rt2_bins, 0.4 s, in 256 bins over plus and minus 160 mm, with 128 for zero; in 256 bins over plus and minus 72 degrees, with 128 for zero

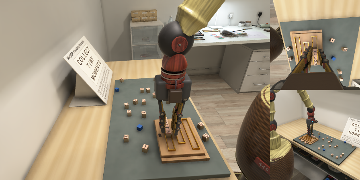R 470 -172 86, 0 0 -100, 93 -36 0, 23. Camera 703 157 472, -30 -80 -53, -93 38 -5

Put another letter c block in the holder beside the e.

0 105 137 134 127 128 100 201
